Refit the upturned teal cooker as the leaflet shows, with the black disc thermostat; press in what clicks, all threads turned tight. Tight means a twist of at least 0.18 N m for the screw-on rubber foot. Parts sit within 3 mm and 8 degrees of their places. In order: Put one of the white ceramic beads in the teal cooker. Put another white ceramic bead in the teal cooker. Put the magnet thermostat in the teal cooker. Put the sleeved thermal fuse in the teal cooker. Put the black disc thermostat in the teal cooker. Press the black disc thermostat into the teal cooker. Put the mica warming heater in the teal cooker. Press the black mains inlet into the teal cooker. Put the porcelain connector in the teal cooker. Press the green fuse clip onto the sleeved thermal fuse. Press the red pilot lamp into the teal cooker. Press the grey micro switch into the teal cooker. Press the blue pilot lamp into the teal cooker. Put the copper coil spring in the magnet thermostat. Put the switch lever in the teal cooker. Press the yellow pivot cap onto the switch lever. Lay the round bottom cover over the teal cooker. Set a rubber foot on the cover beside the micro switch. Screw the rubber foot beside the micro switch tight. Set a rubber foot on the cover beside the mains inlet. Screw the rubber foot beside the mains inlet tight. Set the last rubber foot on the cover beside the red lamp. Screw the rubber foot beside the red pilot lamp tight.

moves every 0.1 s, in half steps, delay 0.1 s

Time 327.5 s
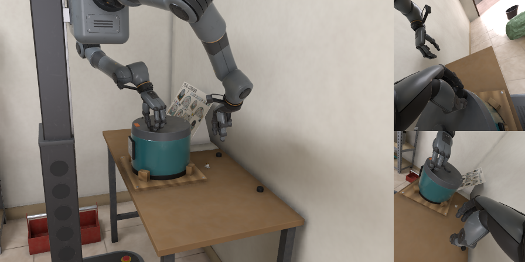C519 R525607546500600501480499598042t516518624i526576625m506576625r487540566e498498469 L462614582501600499423501564020t517471623i525433624m506435624r487460565e381551660

Lt501489497m500507498r500500497
Lr500500497
Lr500500497
L500500500500524500500r500500497
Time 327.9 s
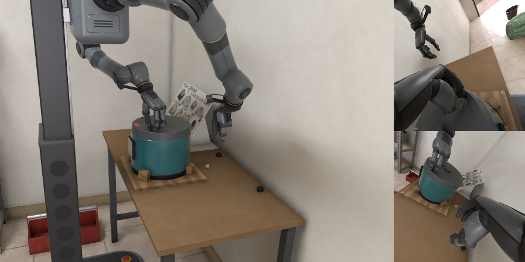C519 R525607546500600501480499598042t516518624i526576625m506576625r487540566e498498469 L462614582501600499423501564019t516471623i525434624m506435624r487460562e381551660

L501500497500566500500
L502500499500594500500r500499497
L501500502499600503500t502487496
L500500500499602503500t502485496i499507499m500506498e674422544
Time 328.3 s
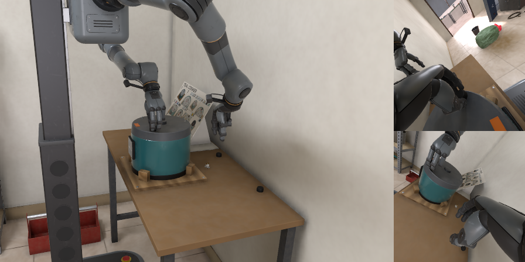C519 R525607546500600500480500598042t516518624i526576625m506576625r487540566e498498469 L462614582501600499475501597019t517471623i525435624m506436624r487459558e411540677

L500500500501600502500t502483495i499508498m500507497r500499499
L500500500501600502500t501483495i499510498m500508497e646440482
L500500500501602502500r500499499
L500500500501602502500r500499499
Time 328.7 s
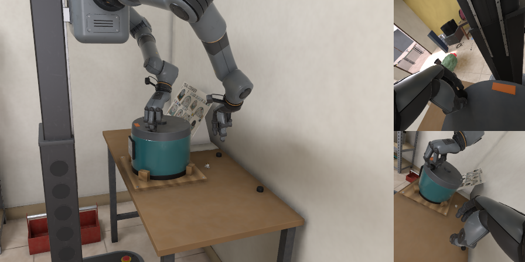C519 R525607545500600501480499598042t516518624i526576625m506576625r487540566e498498469 L462614582502600499549500587018t517470623i525435625m506436624r487458557e442527675

L500500500502602503500
L500500500502604503500
L500500500501602502500
L499500498500602500500
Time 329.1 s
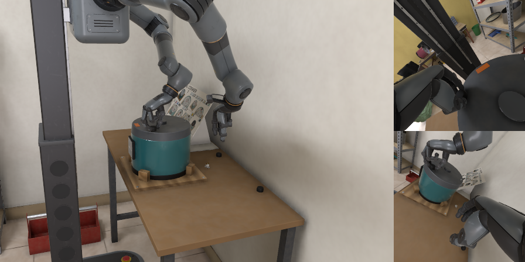C519 R525607546500600501480499598042t516518624i526576625m506576625r487540566e498498469 L462615582500600499596500527018t517470623i525435625m506436624r486457556e459525659

L499500498502602499500
L499500498502602499500
L499500498502600499500e539480427
L500500500502602499500
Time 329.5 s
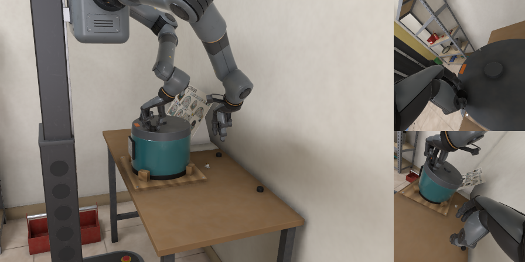C519 R525607546500600501479499598042t516518624i526576625m506576625r487540566e498498469 L462615582500600499587499451018t517471623i525435625m506436624r486457556e469522642

L500500500502600499500
L499500498500600500500
L500500500500600500500
L500500500500578500500
